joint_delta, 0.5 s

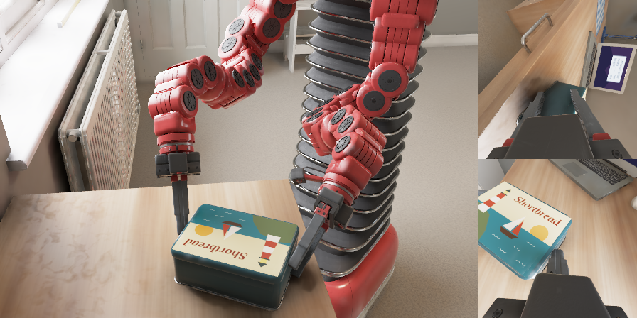R joints 24 16 -30 16 -15 -30 -38, 735 66 56, 45 49 -75, 74 -67 1, 0. L joints 22 4 -27 33 -22 -29 52, 671 271 42, 86 2 -51, 50 18 85, 51. Torso joints 502. Camera 1176 547 622, -66 -52 -54, -62 78 0

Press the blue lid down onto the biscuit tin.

R518518501501540483521500 L494514507517491466501495
